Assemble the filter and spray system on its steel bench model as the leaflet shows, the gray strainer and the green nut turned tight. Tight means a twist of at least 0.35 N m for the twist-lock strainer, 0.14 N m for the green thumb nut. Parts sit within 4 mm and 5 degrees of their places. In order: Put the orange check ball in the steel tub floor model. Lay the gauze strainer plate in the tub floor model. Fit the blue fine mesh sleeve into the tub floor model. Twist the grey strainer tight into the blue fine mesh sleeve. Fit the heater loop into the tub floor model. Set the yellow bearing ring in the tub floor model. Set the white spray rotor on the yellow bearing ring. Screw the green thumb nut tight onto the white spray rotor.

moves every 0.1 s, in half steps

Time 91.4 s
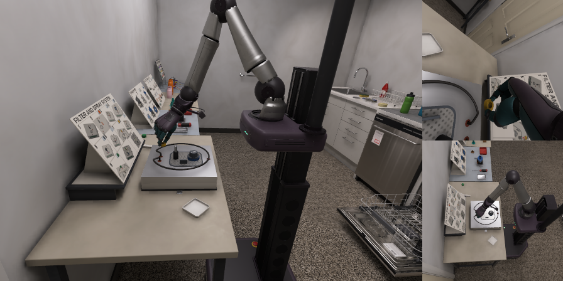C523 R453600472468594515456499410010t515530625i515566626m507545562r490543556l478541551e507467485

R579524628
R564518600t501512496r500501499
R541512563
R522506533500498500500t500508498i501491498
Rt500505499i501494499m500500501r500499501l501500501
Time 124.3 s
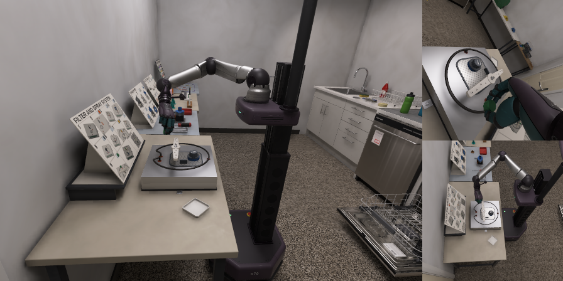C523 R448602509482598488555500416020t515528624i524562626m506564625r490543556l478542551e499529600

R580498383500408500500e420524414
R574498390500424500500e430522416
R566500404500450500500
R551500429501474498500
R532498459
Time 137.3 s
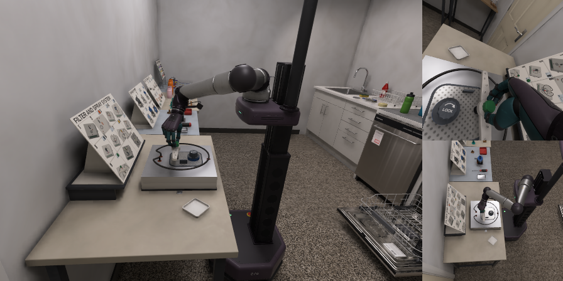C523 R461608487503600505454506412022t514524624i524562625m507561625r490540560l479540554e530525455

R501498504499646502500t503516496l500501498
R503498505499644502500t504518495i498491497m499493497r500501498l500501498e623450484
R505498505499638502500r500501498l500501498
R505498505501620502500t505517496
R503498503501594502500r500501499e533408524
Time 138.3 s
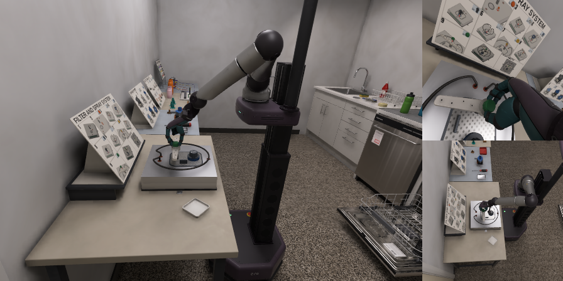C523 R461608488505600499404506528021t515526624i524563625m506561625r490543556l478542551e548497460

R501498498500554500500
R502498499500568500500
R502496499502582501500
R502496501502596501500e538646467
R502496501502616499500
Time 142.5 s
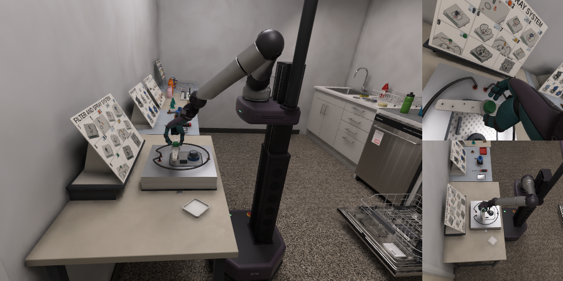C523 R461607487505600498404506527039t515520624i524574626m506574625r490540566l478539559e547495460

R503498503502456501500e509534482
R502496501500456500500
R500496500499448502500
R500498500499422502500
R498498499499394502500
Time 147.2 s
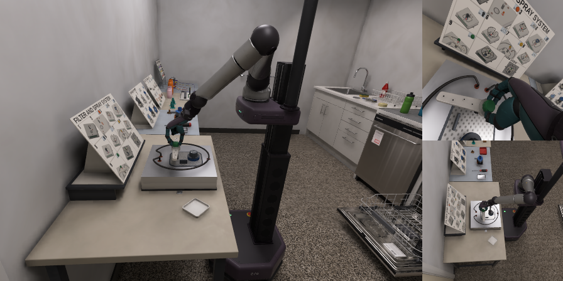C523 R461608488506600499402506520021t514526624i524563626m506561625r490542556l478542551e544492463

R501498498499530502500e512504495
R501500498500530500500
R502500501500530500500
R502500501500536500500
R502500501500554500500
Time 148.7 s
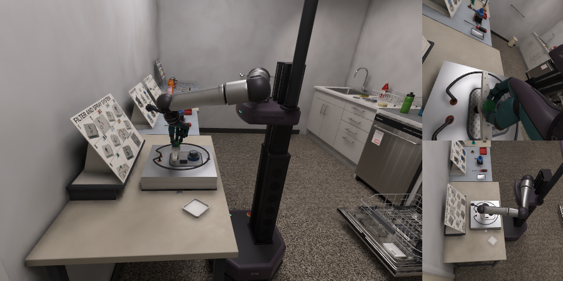C523 R462608488497600496546505589021t515527624i524563625m506562626r490543555l478542551e538534452

R500498500499572498500
hold
hold
R500498500500506500500
hold
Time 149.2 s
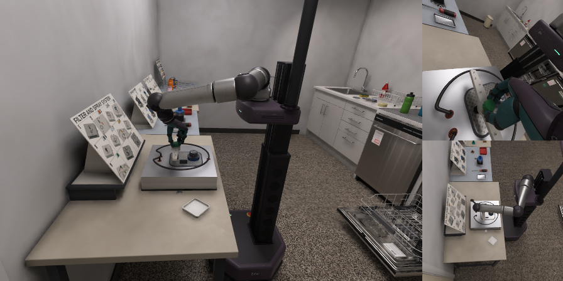C523 R462608488496600497571505570021t515526624i524563625m506562625r490543555l478542551e531533454

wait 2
Rt502510498i498492498m500493498
Rt501503499i499497499m500498499
Rt500499500i500501500m500501500
Rt500497500i500503500m500503500
R499498502t500495500i500505500m500505500
Rt500493500i500508499m500511499r500498504l501498504
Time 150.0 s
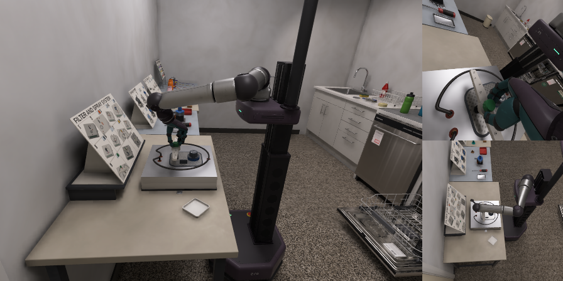C523 R462608488496600497572505569026t515524624i524567625m506565626r490543555l478542551e530533454

Rt500497501i500507500m500512499l500499503
Ri500504500m500506499r500498507l501498505
R503498503498494499500r500500504l500500503
R501494502498464499500m500498500r500500502l500500503e528506487
R501492502500426500500r500500502l500500502
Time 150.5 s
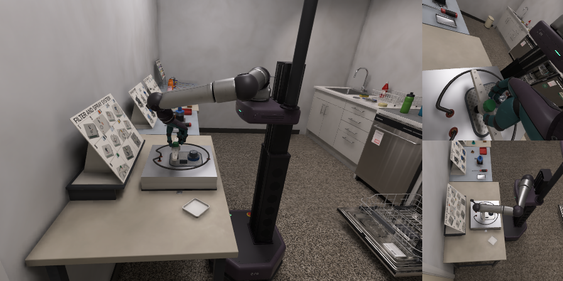C523 R462608488496600496568505573039t515520625i524574625m506574625r490541562l478540557e531533454

R501492502500392500500
R501494502500370500500i499500500r500500502l501500501e613498475
R499496504502358501500r500500502l501500501
R499498504502354501500e616482486
R499496502501352502500l500499501
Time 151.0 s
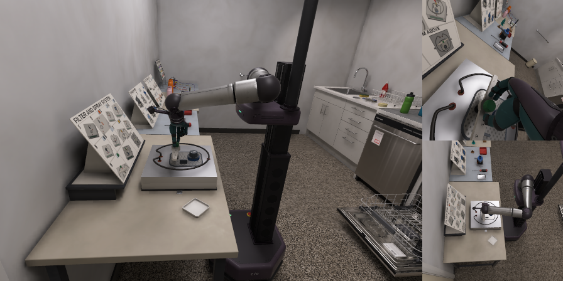C523 R461607488501600494490507599038t515520625i523574625m506574625r490541565l479540559e551532450

R499496502501354502500r500499501
R501496502503370503500e540398513
R501496504503390503500
R501498504501404502500e460358541
R501498504501422504500
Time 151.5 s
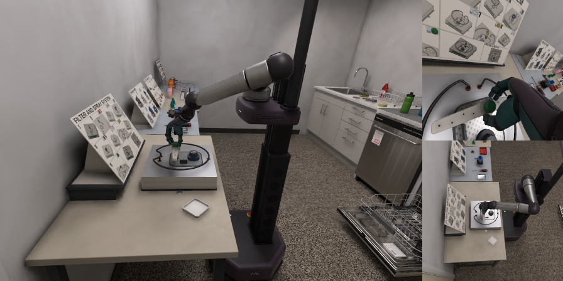C523 R461607487506600496418507556038t515520625i523574625m506574625r490540566l478539559e556511453

R501496504501442504500
R503498505501458502500
R505500505502468501500e405384590
R508504508502472499500
R503496503500472500500
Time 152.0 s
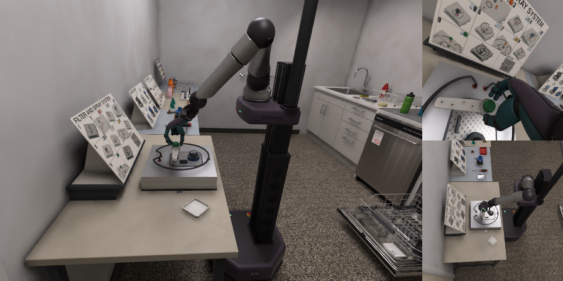C523 R462608488506600499404506527038t515520625i523574625m506574625r490540566l478539559e538485469

R498490499499470502500
R495486495499470504500
R498490493497470503500
R501494496498470501500
R500496500498466499500
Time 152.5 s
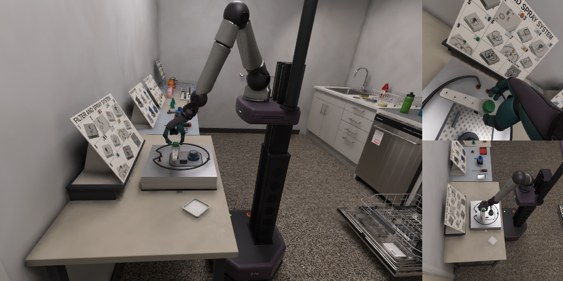C523 R461607488505600500400505508038t515520625i523574625m506574625r490540566l478539559e519472492

R500498500498448499500
R500498500498430499500
R502498501498414499500
R502496499498402499500
R504496499498394501500
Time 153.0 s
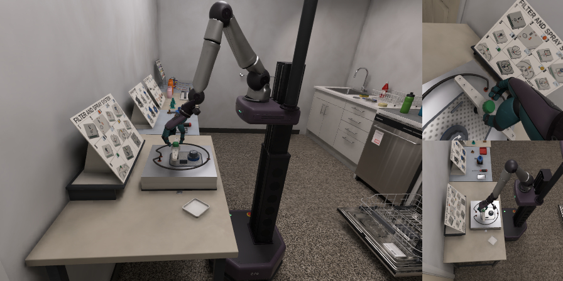C523 R461607488506600503406506468038t515520625i523574625m506574625r490540566l478539559e505470517

R504498499498388501500
R504498501498386501500
R499496504498384501500
R496496507498394501500e456628720
R492496508498408501500e468632678
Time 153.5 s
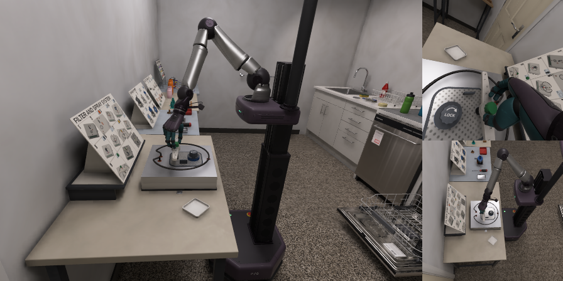C523 R462608487503600506462507408038t515520625i523574625m506574625r490540566l478539559e492484558

R494498507496436501500e481600613
Re489562561
R501500502498484499500
hold
hold
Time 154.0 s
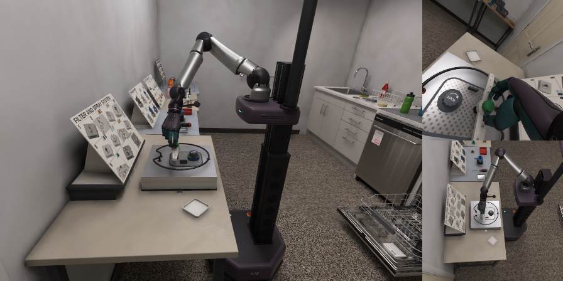C523 R461607487500600505489505401038t515520625i523574625m506574625r490540566l478539559e490496572

hold
R502498501t500506499i500496500m500496500
hold
Ri500496500m500496500
Rt500499500i500496500m500496500
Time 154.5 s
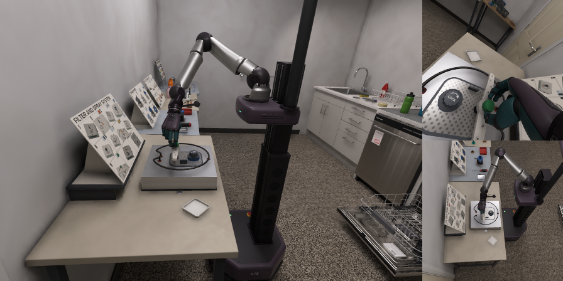C523 R461607487501600505490505401030t515524624i523569625m506569625r490540566l478539559e490496572

Ri500496500m500496500
Ri500496500m500496500
Ri500496500m500496500
Ri500496500m500496500
Ri500496500m500496500
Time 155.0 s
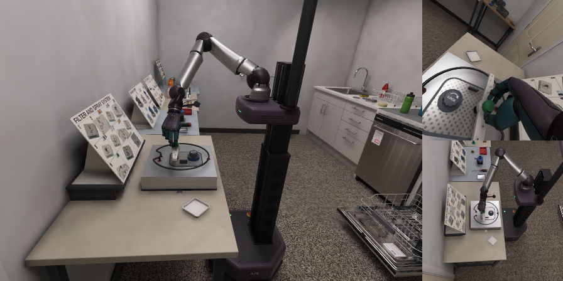C523 R461607487501600505490505401025t515523624i524564626m506563625r490540566l478539559e490496572

Ri500501500m500496500
Rt500501500i500499500m500501500
Rt501507499i500496499m500498499r500500499
Rt501513498i499493498m500496498r500500497l501500497
Rt501510498i499494498
R502500501500504500500t501511498i499494498m500495498r500500497
R502500501500528500500r500500497l501501497
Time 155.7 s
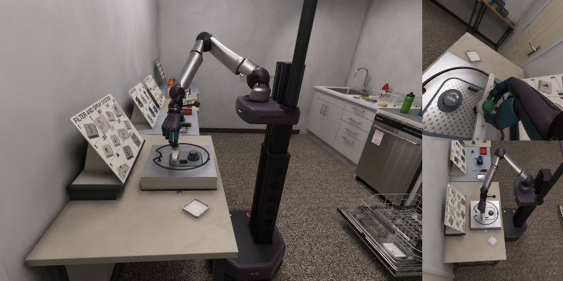C523 R461608487501600505488505401022t515525624i524563625m506562625r490540563l479539556e490496572

R504500501500560500500t501511497i499493498
R504500501500588500500r500500497
R504500501500604500500t502512497m500494498r500501497l500500498
R501498502499612502500t504515496i499493498m500493497l500500498
R499496504499616502500t506516496r500501497l500500498
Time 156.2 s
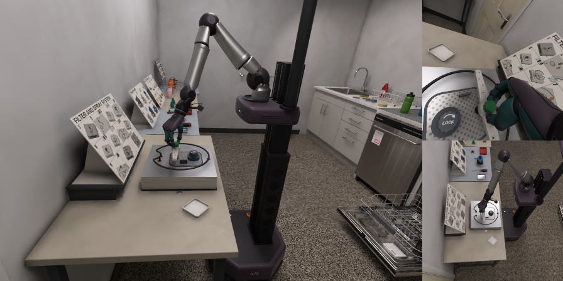C523 R461608487505600504433507426021t511526623i524561625m506562625r490540559l479540553e495477545

R499496504501618504500l500501498e574450278
R499496504501612504500t507515497m499492497r500501498
R501496504503602505500
R501496504503594503500
R501496502501584502500t506515496r500502499l500501500
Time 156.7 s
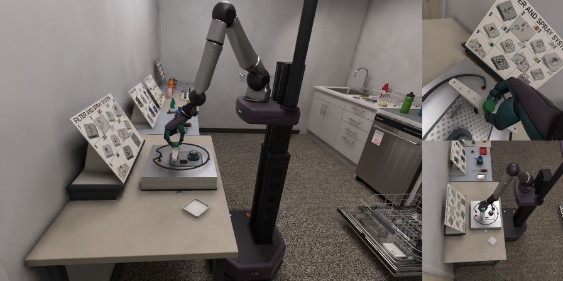C523 R461608488506600501401506489021t514526624i524562625m506561625r490541556l478541551e509471507

R502496501501566502500
R502498501501550502500
R504500501502540501500
R505504505502536499500
R502500499500532500500t502515496i498491497m500494497e641610335
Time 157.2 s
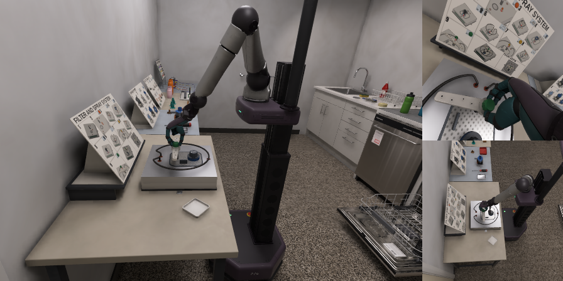C523 R462608489507600500403507523020t518527624i524564625m506559624r490543556l478542551e528478480

R500496494499528504500e646634347
R500494494497528503500
R499494496499530504500e605624411
R499494496499530502500
R499496498500542500500
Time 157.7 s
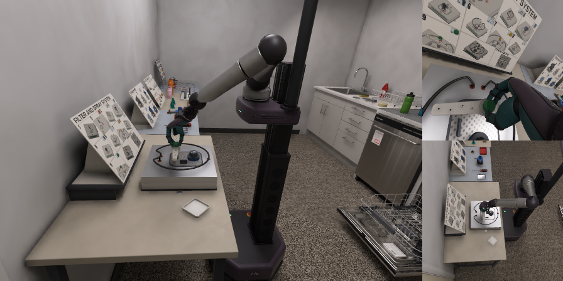C523 R462608488505600498410506542020t513527623i524563625m506561624r490543556l478542551e551500457

R501496498500562500500
R500494500502582501500e557650460
R500496500502602501500
R500496500502622501500t506513497e490626483
R502496501502638501500
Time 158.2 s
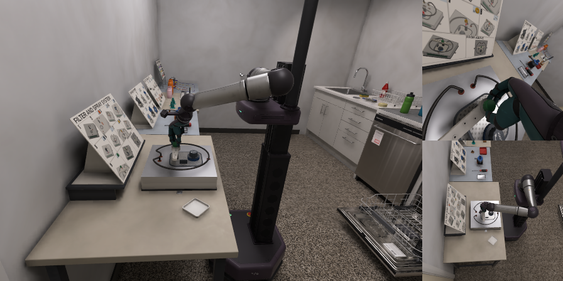C523 R462608488503600494452507588020t513528623i524563625m506562625r490543556l478542551e559526450

R502496501504648501500
R502496501504652501500e392540510
R500496500502652499500
R500496500502642499500t506512497i498488497m500491497
R499496502501622498500e391500528
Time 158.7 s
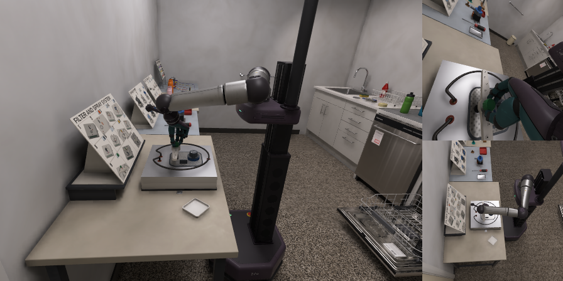C523 R462608487497600495548506587020t515528624i524565626m506562625r490543556l478542551e540534451

R499494502501592498500
hold
hold
Rt502512497i498487496m500492497
R498496506500504500500
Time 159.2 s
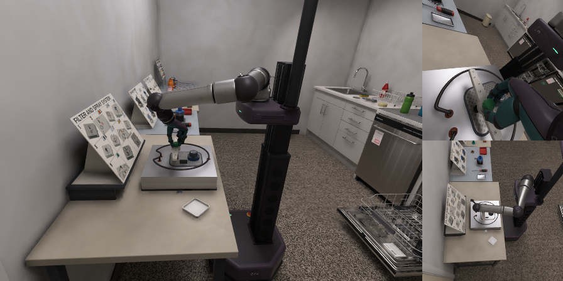C523 R462608487496600497573505568020t516528624i524565626m506562625r490543556l478542551e531534454

hold
R498496506500502500500
hold
Rt501506498i499493498m500496498
Rt501500500i500501500m500499500
Rt500498500i500502500m500502500
Rt500496500i500504500m500504500
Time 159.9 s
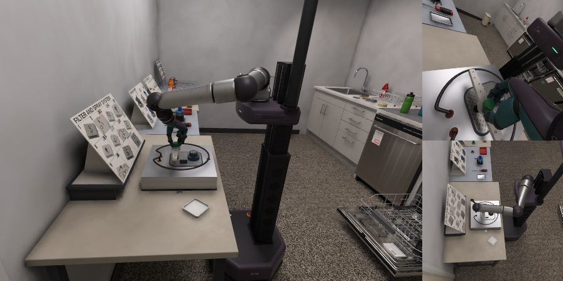C523 R462608487496600496574505568024t516527624i524568626m505564626r490543556l478542551e530534454

Rt500491500i499509499m500511499r500499502l500499501
Rt500494500m501511499r500496503l500500503
Rt499497500i500504499r500498506l500499503
Rm501501500r500499504l501498506
R503498503500480500500i500498500r500500503
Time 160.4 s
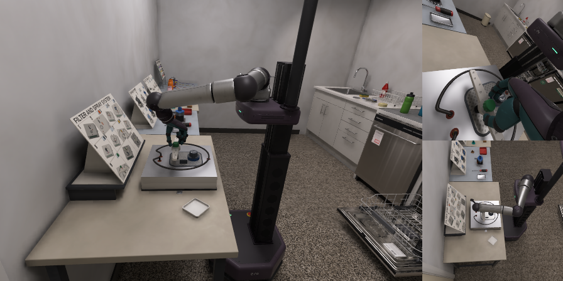C523 R462608488496600497574505568040t515520624i524575625m506575625r490540561l478540555e530534454

R503496503500446500500r500500502l500500503
R501494502500408500500r500500502l500500502e575508477
R501494502500380500500r500500502
R501496502500364500500r500500502e617504476
R499498504502356501500r500500502
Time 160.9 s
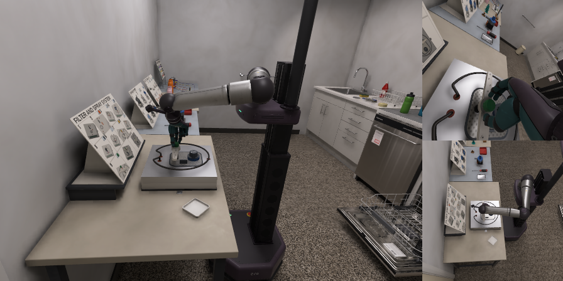C523 R462607488499600494513506599038t515520624i524573625m507574625r490540564l478539559e544534451

R499496504502352501500
R499496502501352502500e592442498
R501496502501362502500
R501496504503380503500
R501496504503396503500e491378525
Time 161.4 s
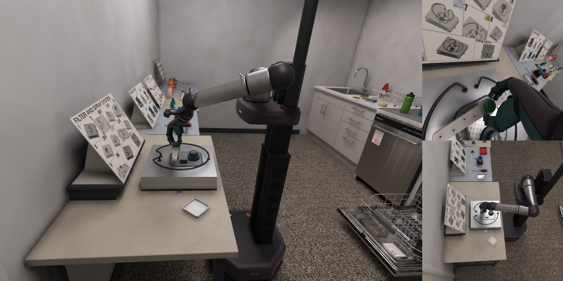C523 R461607487505600495428507569038t515520624i524573625m507574625r490540565l478539559e559522450

R501498502501410504500
R501498504501432504500
R503496505501454502500
R503498505501468502500
R503500503502476501500e437414557
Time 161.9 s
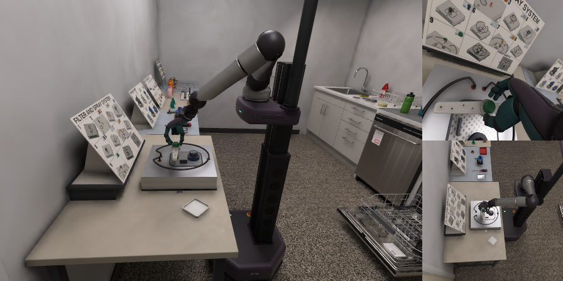C523 R461607488505600498407506536038t515520624i524573625m507574625r490540565l478539559e549497459

R506510510501478498500
R503504505500478500500e362374638
R499492502499478502500e372388649
R497484497499476504500e405420625
R499486496499476502500e438454591
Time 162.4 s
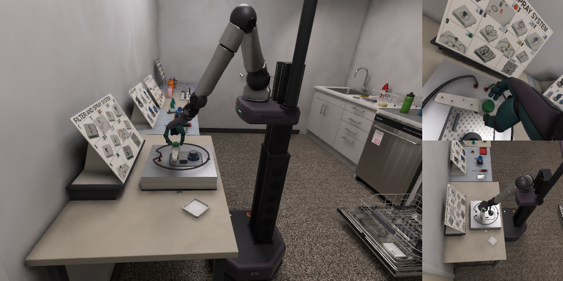C523 R461608488506600500402505519038t515520624i524573625m507574625r490540565l478539559e526476482

R501492496499476502500e450472569
R501496498498476499500e456480561
R500498500498476499500
R501498502498468499500
R502498501500448500500
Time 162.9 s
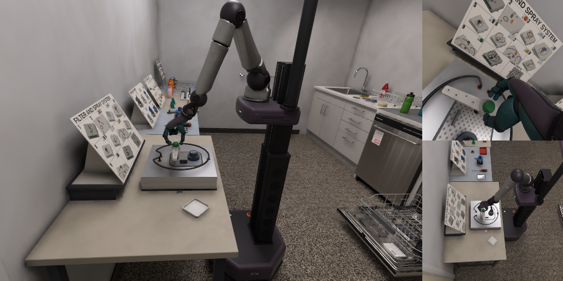C523 R461607488506600501400506501038t515520624i524573625m507574625r490540565l478539559e517472495

R502498501498428499500
R500498500498412499500
R502496499498400499500
R502496499498392501500
R504496499496388501500
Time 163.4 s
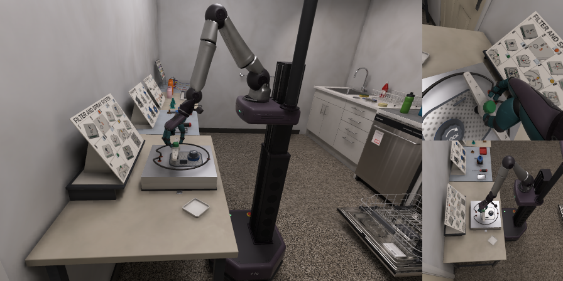C523 R462608487505600505420507441038t515520624i524573625m507574625r490540565l478539559e502471524

R502496501496386501500
R499494504498386501500
R494496507498396501500e458624714
R493496509497412503500e470624668
R494498507496440501500e483592607
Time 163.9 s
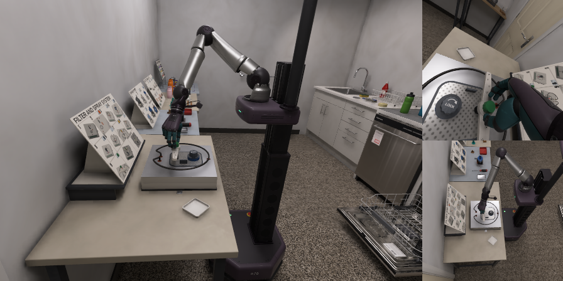C523 R462608487502600506473507404038t515520624i524573625m507574625r490540565l478539559e491489565

Re491554556
hold
hold
hold
hold
Rt500504500i500495500m500495500
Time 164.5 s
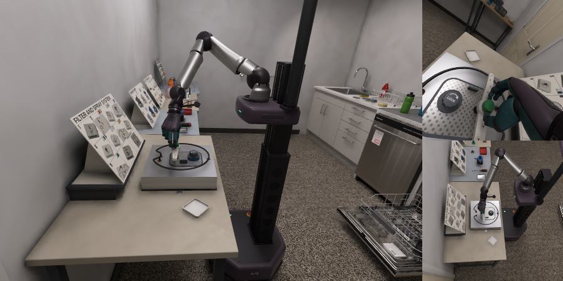C523 R461608487501600505487505401038t515520624i524573625m507574625r490540565l478539559e490496571

hold
Rt500503501i500495500m500495500
Rt500503501i500495500m500495500
Rt500503500i500495500m500495500
Rt500505500i500495500m500495500
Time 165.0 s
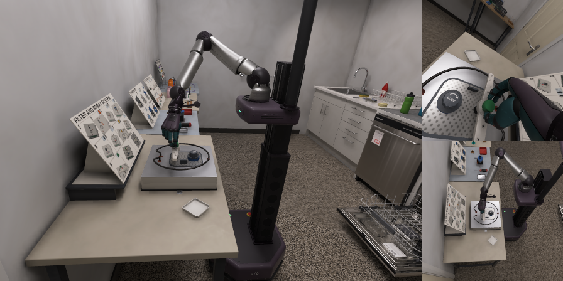C523 R461608487501600505487505401027t515524625i524566625m507566625r490540565l478539559e490496571

Rt500501500i500497500m500495500
Ri500500499m500495500
Rt500504499i500498499m500500499
Rt501511498i499495499m499498499r500500499l501500499
Rt501517495i499492498m499495497r500500497l501500497
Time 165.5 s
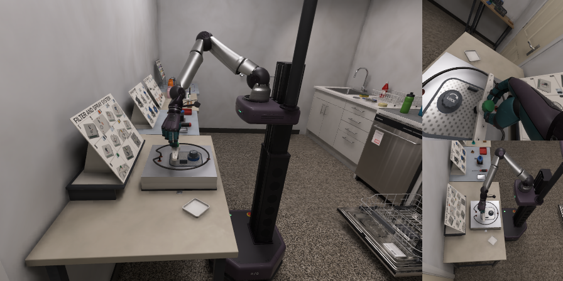C523 R461608487501600505487505401023t515525625i524564625m506563625r490540565l479539559e490496571

Rt501514496
R502498501499508502500t501514497m500495498r500500497
R502500499502534501500r500500497l500500498
R504500499502564501500i498492498l500500498
R504500499500590500500t503515496m500495498r500500497l500501498
